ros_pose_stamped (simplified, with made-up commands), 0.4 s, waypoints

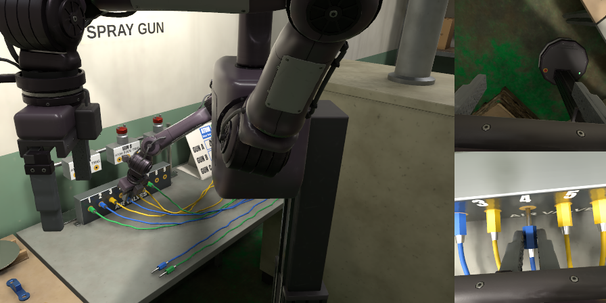R 452 -518 69, 35 -35 -87, -71 -71 0, 16. L 331 390 605, 0 0 -100, 0 -100 0, 110. Base. Camera 170 815 846, -8 -91 -40, -100 7 3
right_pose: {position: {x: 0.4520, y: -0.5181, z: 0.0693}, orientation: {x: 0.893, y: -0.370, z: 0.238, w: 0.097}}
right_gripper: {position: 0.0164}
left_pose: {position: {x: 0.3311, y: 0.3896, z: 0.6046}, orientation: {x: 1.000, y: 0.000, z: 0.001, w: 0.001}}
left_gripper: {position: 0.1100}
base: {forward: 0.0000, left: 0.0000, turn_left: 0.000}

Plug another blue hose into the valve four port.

right_pose: {position: {x: 0.4659, y: -0.5314, z: 0.0698}, orientation: {x: 0.893, y: -0.370, z: 0.239, w: 0.097}}
right_gripper: {position: 0.0003}
left_pose: {position: {x: 0.3304, y: 0.3907, z: 0.6044}, orientation: {x: 1.000, y: 0.000, z: 0.000, w: 0.001}}
